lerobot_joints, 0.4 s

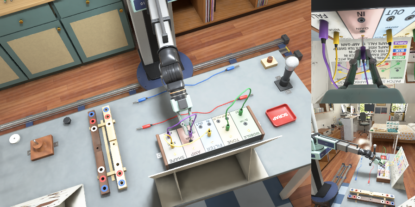R joints 7 82 106 111 11 -30 -14, 897 -80 923, 80 0 -60, 0 100 0, 13. Torso joints 667. Base. Camera 1392 -210 1903, -56 3 -83, 26 96 -14
{"j1.pos": 6.9, "j2.pos": 81.9, "j3.pos": 106.3, "j4.pos": 111.2, "j5.pos": 11.2, "j6.pos": -29.7, "j7.pos": -14.1, "grip.pos": 14, "t1.pos": 666.5, "forward.pos": 0.0, "left.pos": 0.0, "turn_left.pos": 0.0}

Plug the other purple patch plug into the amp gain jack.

{"j1.pos": 7.0, "j2.pos": 80.7, "j3.pos": 107.0, "j4.pos": 111.8, "j5.pos": 11.8, "j6.pos": -28.6, "j7.pos": -14.8, "grip.pos": 0, "t1.pos": 666.5, "forward.pos": 0.0, "left.pos": -0.1, "turn_left.pos": 0.0}
